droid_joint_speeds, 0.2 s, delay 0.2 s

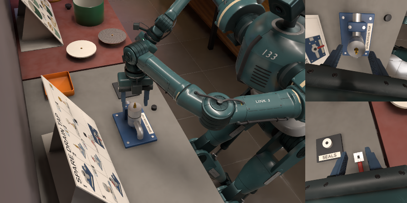R joints 45 98 -67 130 -134 40 55, 415 -390 846, 65 1 -76, 2 -100 0, 44. L joints 87 -5 -78 60 -99 100 -36, 502 -75 910, 0 1 -100, -98 18 1, 64. Torso joints 312. Base. Camera 776 726 1715, -28 -67 -68, -94 34 6

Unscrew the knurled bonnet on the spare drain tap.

[0.00, 0.00, 0.00, 0.00, 0.00, 0.00, 0.00, 0.60, -0.07, 0.00, -0.07, -0.01, -0.03, -0.07, -0.27, 0.42, 0.000, 0.000, 0.000, 0.00]
